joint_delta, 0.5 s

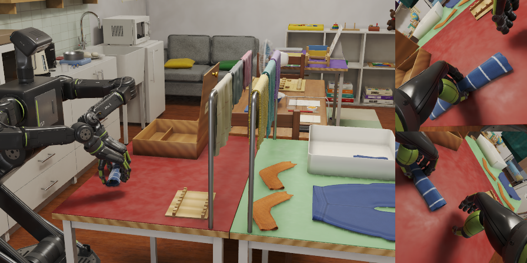R joints 96 66 -101 113 -95 48 -171, 471 -226 834, 0 0 -100, 76 65 0, 50, tips 15 14 125, 21 79 126, 4 80 125, -12 80 122, -27 82 109. L joints 94 4 -104 109 56 -94 121, 415 -53 798, 1 -1 -100, -98 -22 -1, 23, tips 15 -25 124, 21 -60 125, 4 -66 125, -13 -61 122, -28 -62 109. Torso joints 288. Base. Camera 1137 -1747 1527, -22 93 -30, 97 22 -1

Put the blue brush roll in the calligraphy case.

Rt500500500i500500500m500500500r500500500l500501500 L500500500500500500500479t500494499i500507499m500505500r500507500l501506500
